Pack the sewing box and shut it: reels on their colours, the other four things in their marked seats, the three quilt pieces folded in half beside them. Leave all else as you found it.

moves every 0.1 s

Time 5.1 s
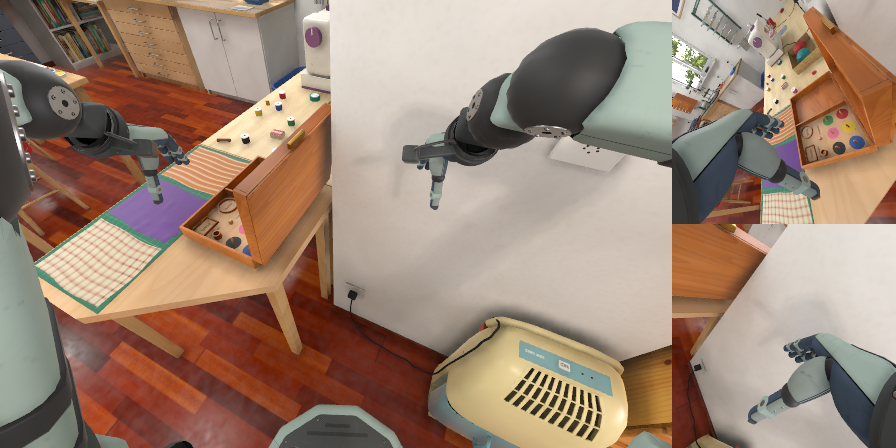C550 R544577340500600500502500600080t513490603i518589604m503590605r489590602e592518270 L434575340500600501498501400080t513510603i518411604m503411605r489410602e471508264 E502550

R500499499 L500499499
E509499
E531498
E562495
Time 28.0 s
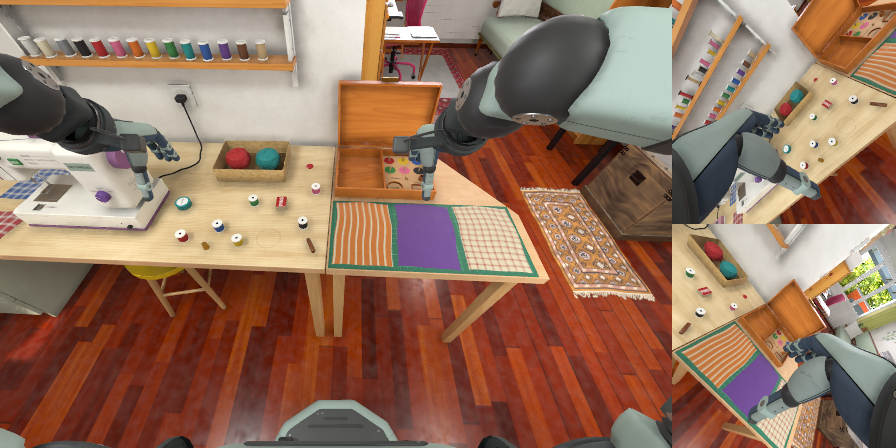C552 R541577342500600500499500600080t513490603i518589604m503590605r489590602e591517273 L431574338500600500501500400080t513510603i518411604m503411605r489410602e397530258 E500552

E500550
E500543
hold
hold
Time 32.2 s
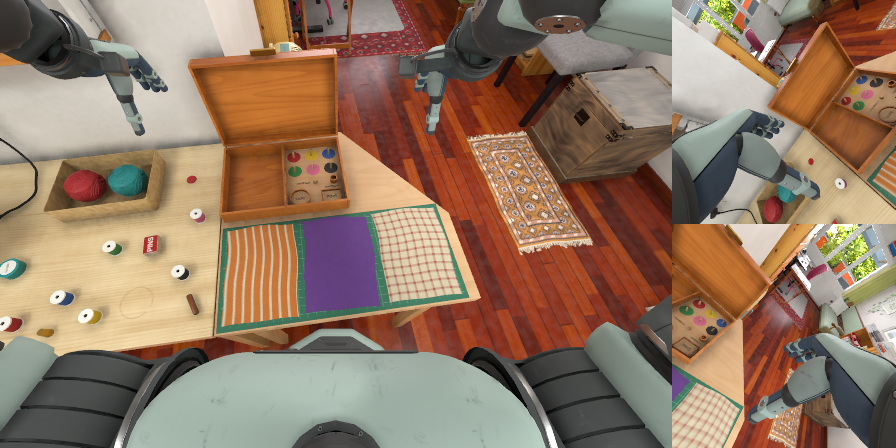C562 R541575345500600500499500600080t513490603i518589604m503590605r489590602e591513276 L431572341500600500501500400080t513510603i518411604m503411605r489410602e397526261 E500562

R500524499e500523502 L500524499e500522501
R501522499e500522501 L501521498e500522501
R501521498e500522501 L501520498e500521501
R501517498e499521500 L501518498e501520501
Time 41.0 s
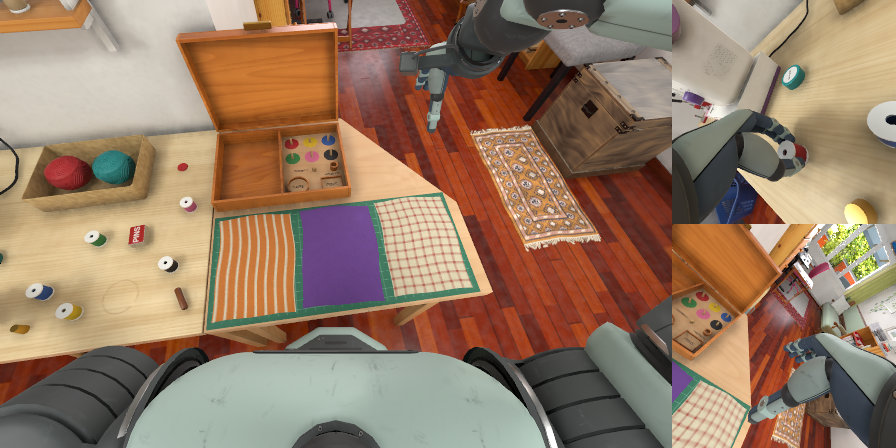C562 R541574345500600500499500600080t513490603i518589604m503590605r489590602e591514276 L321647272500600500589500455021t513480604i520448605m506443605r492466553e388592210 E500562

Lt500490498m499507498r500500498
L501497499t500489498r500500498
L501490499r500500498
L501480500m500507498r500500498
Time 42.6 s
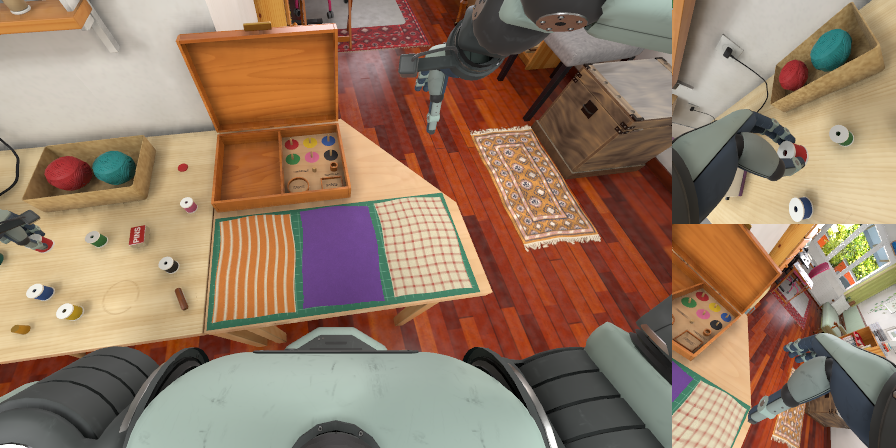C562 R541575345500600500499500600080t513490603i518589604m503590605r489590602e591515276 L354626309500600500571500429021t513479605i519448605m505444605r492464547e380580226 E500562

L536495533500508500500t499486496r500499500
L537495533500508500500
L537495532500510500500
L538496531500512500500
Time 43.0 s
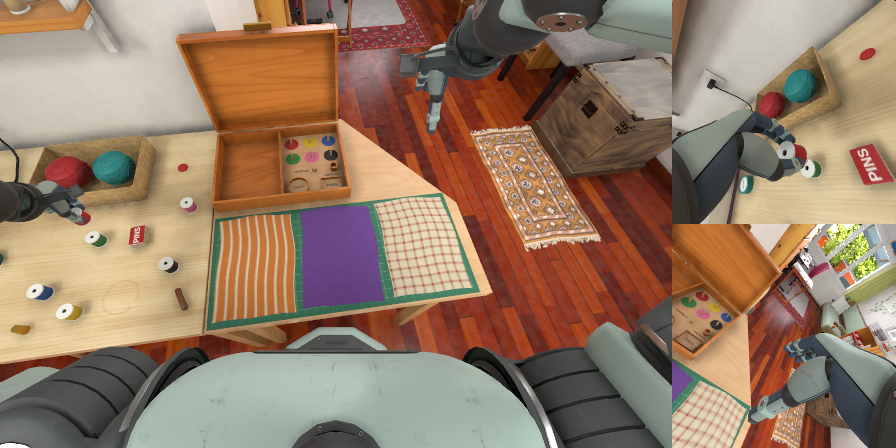C562 R541575345500600500499500600080t513490603i518589604m503590605r489590602e591515276 L370624324500600500560500420021t512479604i519448605m505443605r492464547e378574238 E500562

L538496530501513499500
L539497530501514499500
L539497529500515500500
L540497529500515500500
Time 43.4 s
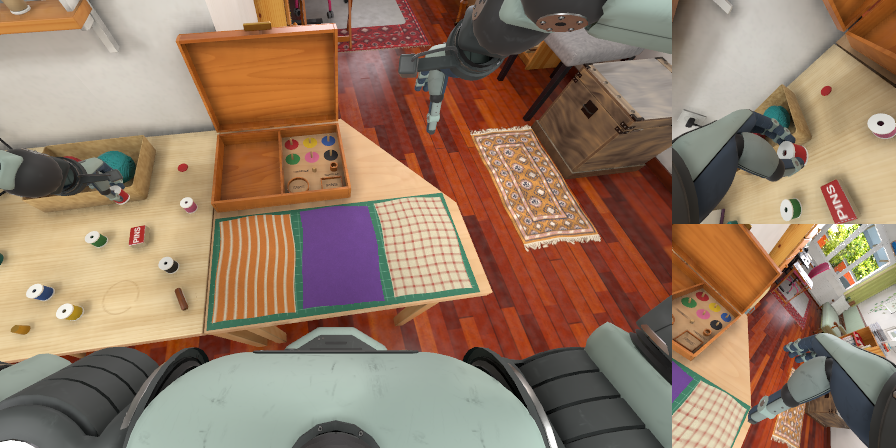C562 R541574345500600500499500600080t513490603i518589604m503590605r489590602e591514276 L386623338500600500542500409021t512479604i519448605m505443605r492464547e379568250 E500562

L540497529501514500500
L540498528501514500500
L540498527500514500500
L541498527500513500500
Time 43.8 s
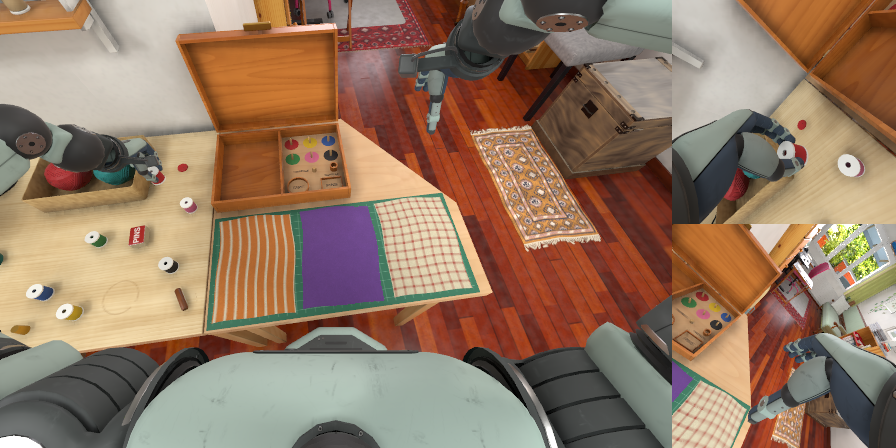C562 R541574345500600500499500600080t513490603i518589604m503590605r489590602e591514276 L403622351500600500522500403021t512479604i519448605m505443605r492464547e383562263 E500562

L541498527500513499500
L541498527500513499500i500504499m500510496
L540499528501513500500
L540499528501514500500
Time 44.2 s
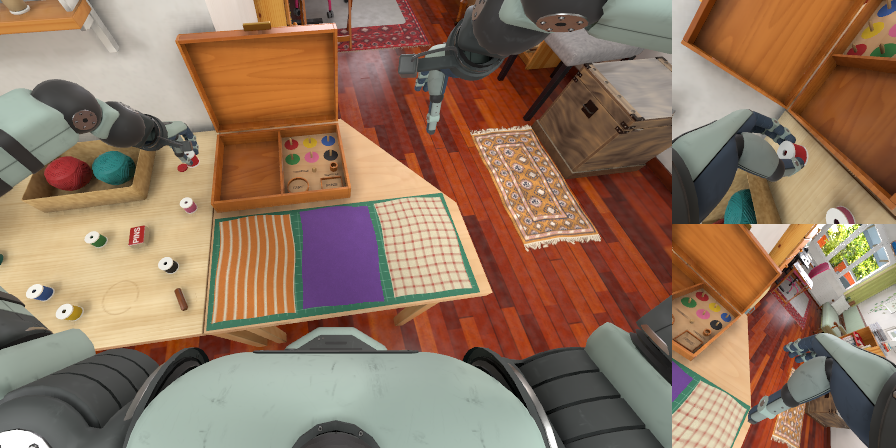C562 R541574345500600500499500600080t513490603i518589604m503590605r489590602e591514276 L420622363500600500503500400021t512479604i520449605m505444605r492464547e390558277 E500562

L540498527500514500500e523499531
L540498526500514500500
L539499525501515500500
L538500523501515500500
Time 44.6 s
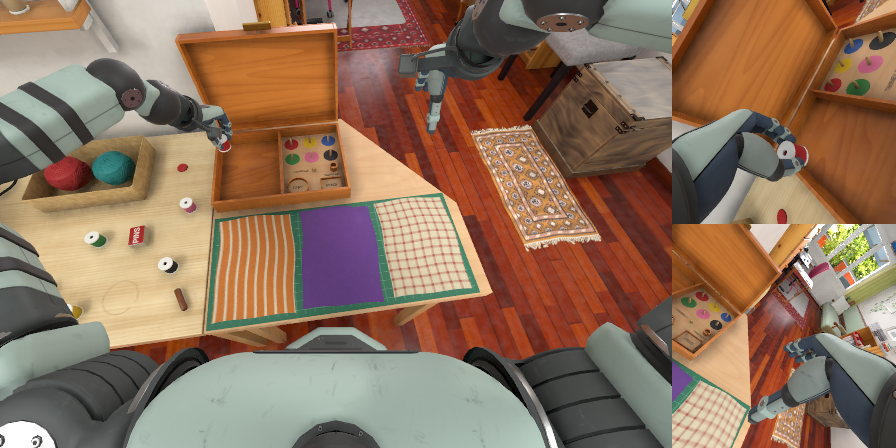C562 R541574345500600500499500600080t513490603i518589604m503590605r489590602e591514276 L437622375500600500480500402021t512479604i520449605m505444605r492464547e401557290 E500562

L539501523501512500500
L541501524500509500500
L542503523500509500500
L543504523501510500500
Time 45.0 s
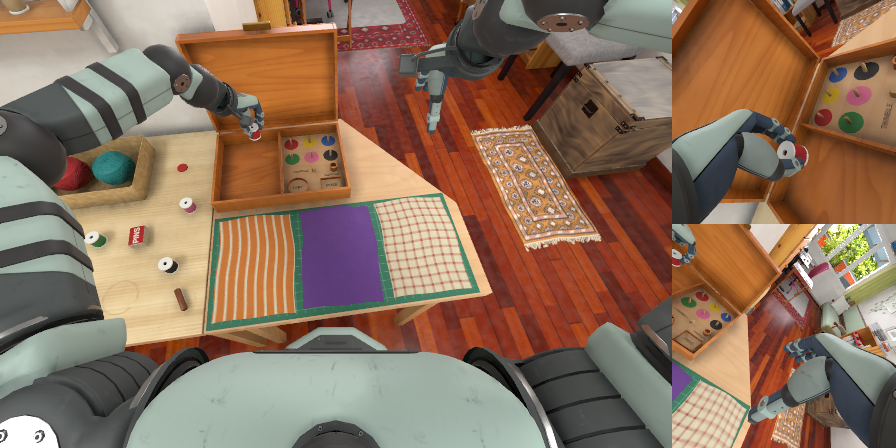C562 R541574345500600500499500600080t513490603i518589604m503590605r489590602e591514276 L455623386500600500466500406021t512479604i520449605m505444605r492464547e415557301 E500562

L543505522501511500500
L542505520500511500500
L534510516500509500500
L523515511501506500500
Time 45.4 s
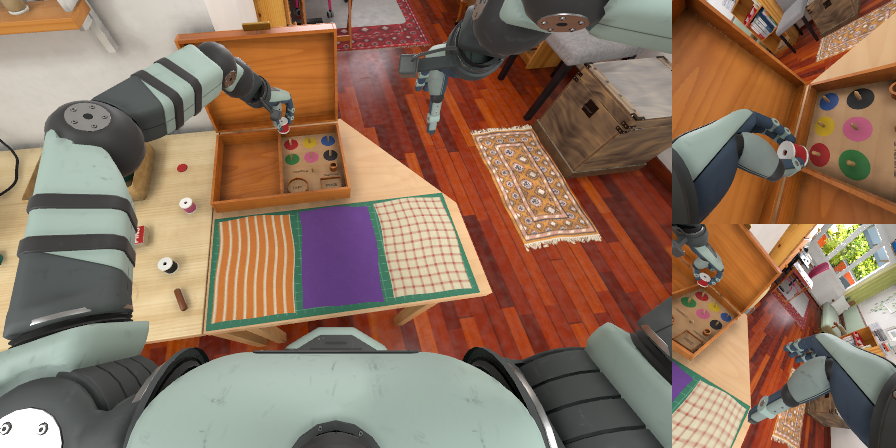C562 R541574344500600500499500600080t513490603i518589604m503590605r489590602e590514275 L470628394500600499452499412021t512479604i520449605m505444605r492464547e433561310 E500562

L510517504
L502516500
L499509498
L500503498
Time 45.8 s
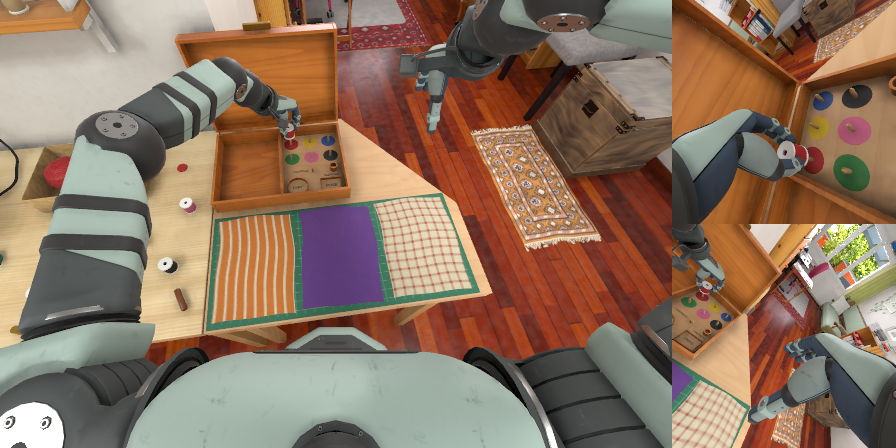C562 R541574344500600500499500600080t513490603i518589604m503590605r489590602e591514275 L472633395500600500451500413021t512479604i520449605m505444605r492464547e437565311 E500562

Lt501487497i499503499m499510495
hold
hold
hold
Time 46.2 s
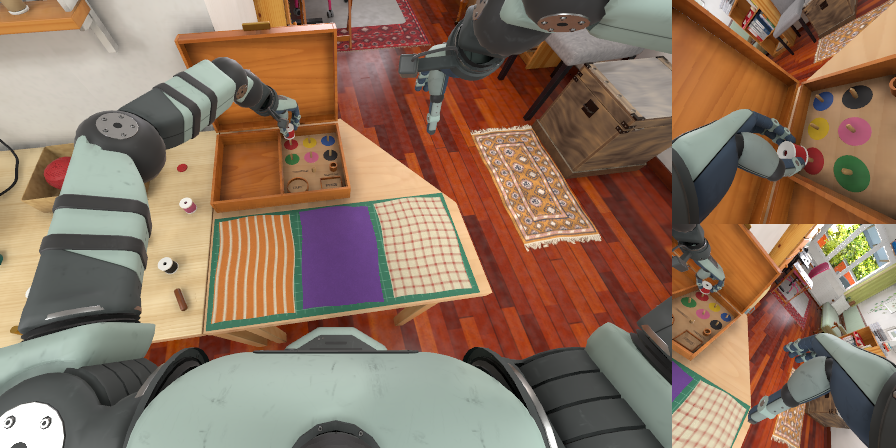C562 R541574344500600500499500600080t513490603i518589604m503590605r489590602e590514275 L472633395500600500451500413021t513480604i519449605m504444604r492464547e437566311 E500562

L498499498
hold
hold
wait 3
Lt499486496
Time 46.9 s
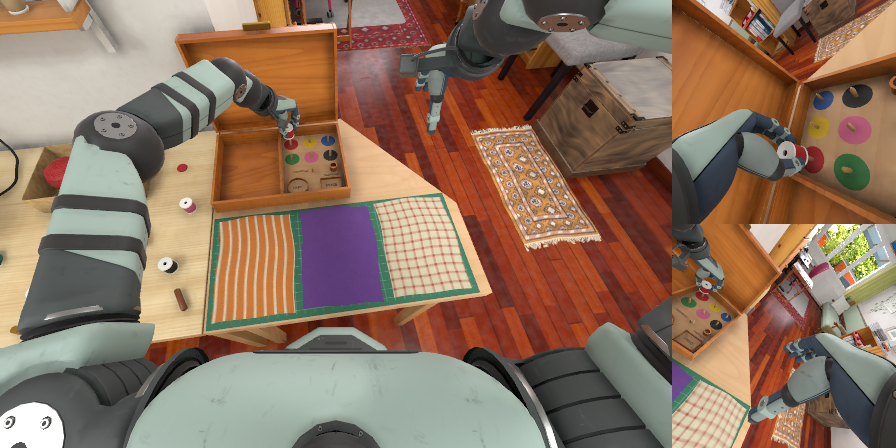C562 R541574345500600500499500600080t513490603i518589604m503590605r489590602e590514275 L472633395500600500451500413021t513480604i519449605m504444604r492464547e437565311 E500562

hold
hold
L500501498
L501504499
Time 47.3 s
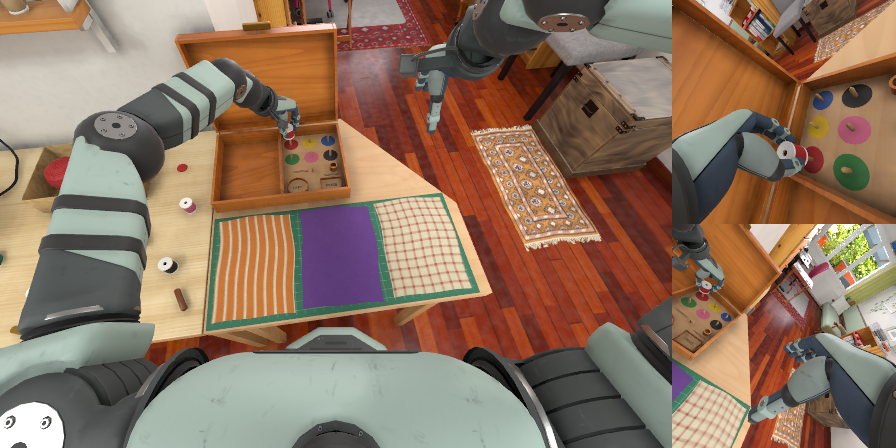C562 R541574345500600500499500600080t513490603i518589604m503590605r489590602e590514275 L472634395500600500451500413021t512480604i519449605m504444604r492464547e437566311 E500562

L500507499
L500509498
L500510498
L500510498
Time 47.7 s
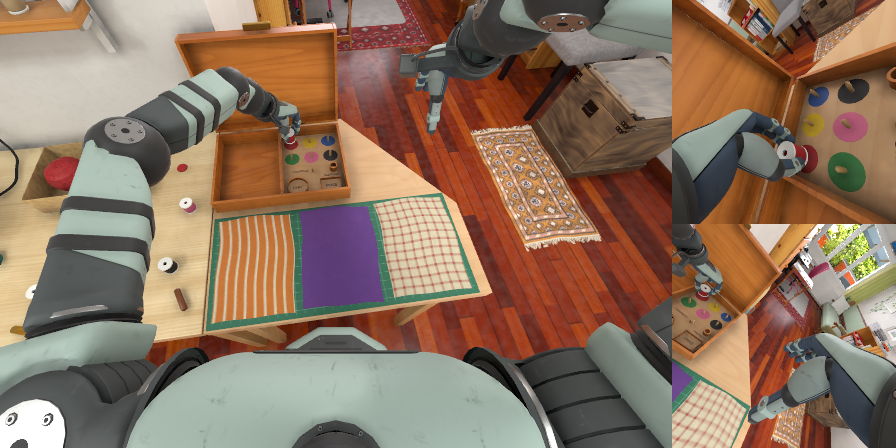C562 R541574345500600500499500600080t513490603i518589604m503590605r489590602e591514275 L472638395500600500451500413021t512480604i519449605m504444604r492464547e437568311 E500562

L500509499
L500508499
L500506498
L499504498
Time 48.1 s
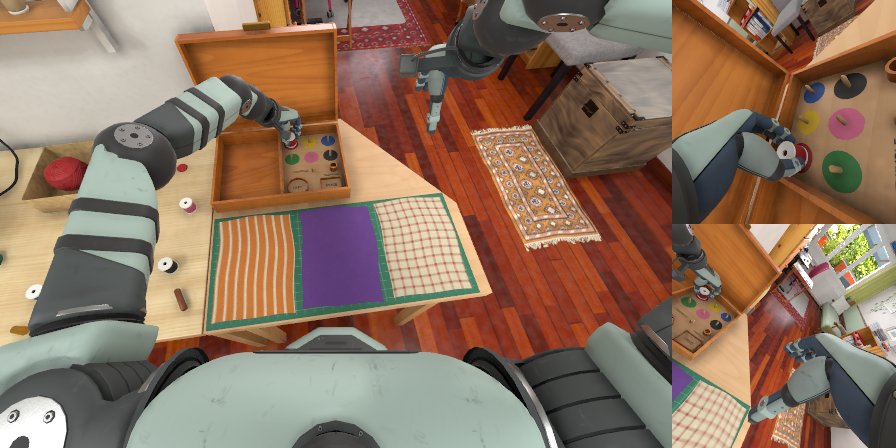C562 R541574344500600500499500600080t513490603i518589604m503590605r489590602e590514275 L472641395500600500451500413021t512480604i519449605m504444604r492464547e438570311 E500562

hold
hold
Lt498486496i500502499
L500499499
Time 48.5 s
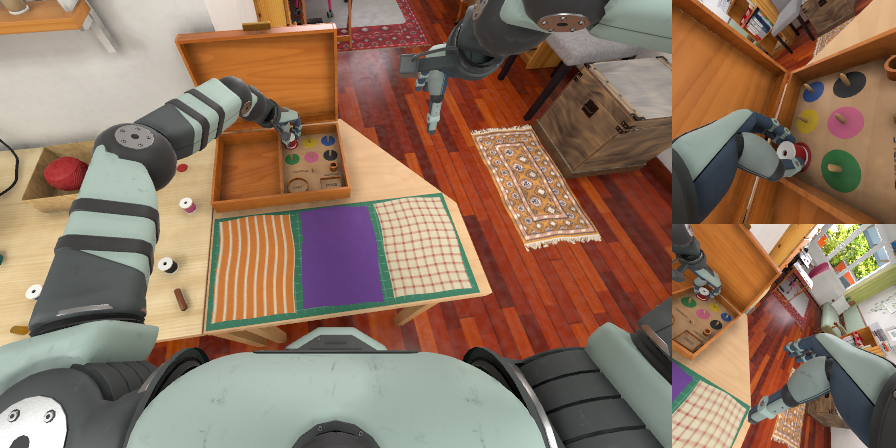C562 R541574345500600500499500600080t513490603i518589604m503590605r489590602e590514275 L472642395500600500451500413021t512480604i519449605m504444604r492464547e438571311 E500562

hold
Lt499489498m500507498
Lt500496499i500501500m500502499
Lt501500500i500499500m500499500
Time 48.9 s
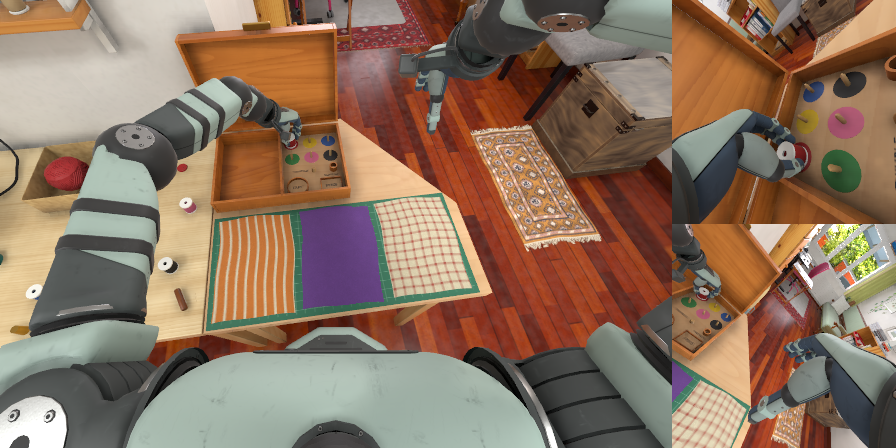C562 R541574345500600500499500600080t513490603i518589604m503590605r489590602e590514276 L472642395500600500451500413022t511481604i520449605m504444604r492464547e438571311 E500562

Lt501500500
Lt500501500i500498500m500499500
Lm500498500
Lt500502500i500497500m500496500
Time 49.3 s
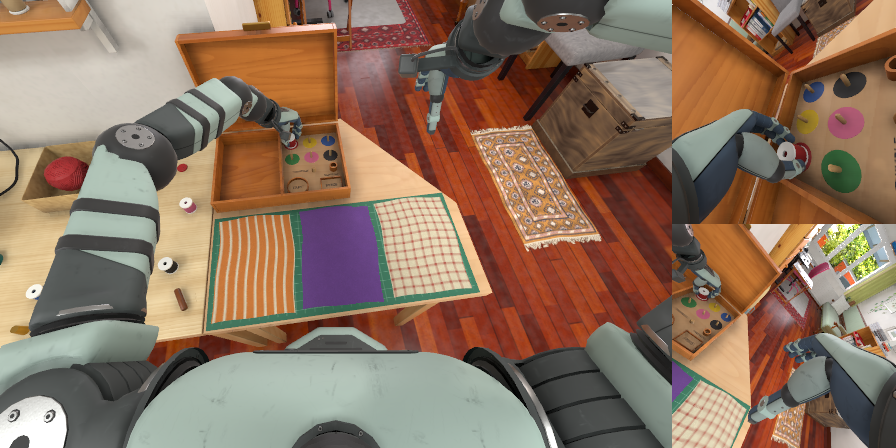C562 R541574345500600500499500600080t513490603i518589604m503590605r489590602e590514276 L472642395500600500451500413025t512483604i520447605m505444604r492464547e438571311 E500562

Lt500506499i500491500m500491500r500501502
Lt501505500i500490501m500489501r500501504
Lt501502500m501488501r500501504
Lm501487501r500501505
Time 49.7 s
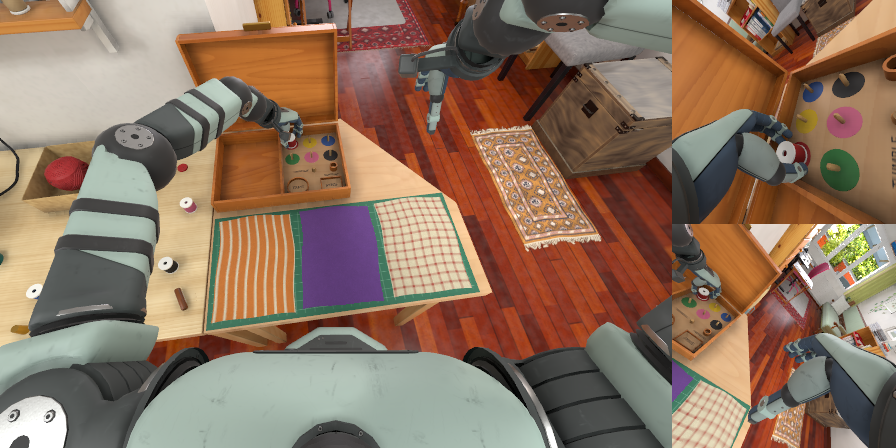C562 R541574345500600500499500600080t513490603i518589604m503590605r489590602e591514276 L472642395500600500451500413036t512487604i520437606m505440604r492465551e438571312 E500562

Lt500498500i500499500m501487502r500501504
Lt500499500m500487502r500501504
Lm500486502
hold
Lm499486501
Lm499485501
hold
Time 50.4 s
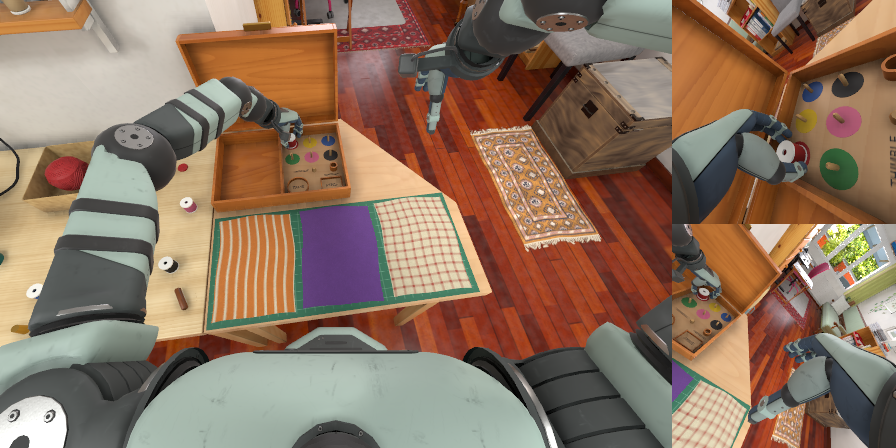C562 R541574345500600500499500600080t513490603i518589604m503590605r489590602e590514276 L472642395500600500451500413036t513486604i520436606m506437605r492466556e438571312 E500562

L500496502m499484501
L500491502
L500485502500500500500e502497501
L499483500
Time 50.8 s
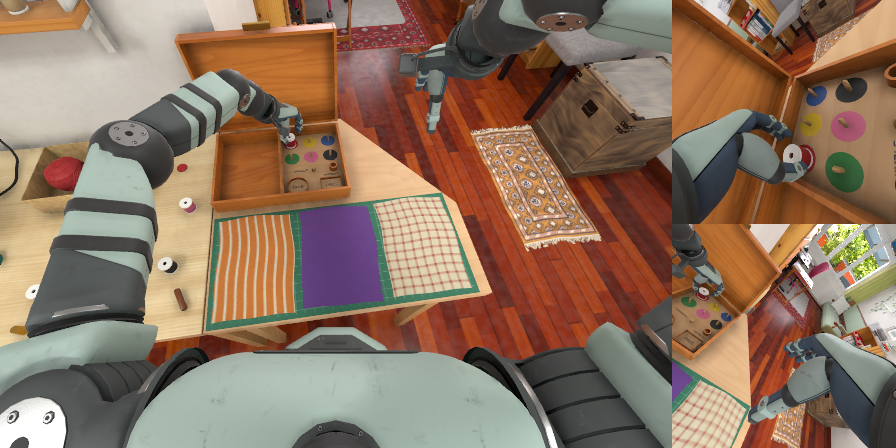C562 R541575345500600500499500600080t513490603i518589604m503590605r489590602e590514276 L472637396500600500451500413043t513486604i520436606m505425606r492466556e438569311 E500562

L499481500m499495500
L500483497m500509500
L500486497m501513500
L500490498
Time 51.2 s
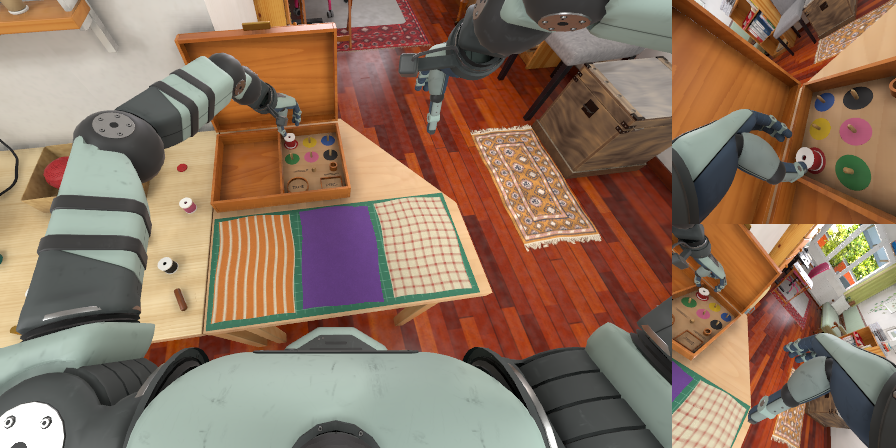C562 R541574344500600500499500600080t513490603i518589604m503590605r489590602e590514276 L472631395500600500451500413039t512486604i520436606m505432606r492466556e437565311 E500562

hold
hold
hold
hold
L492497493500498500500t500502500i500497499m500499499
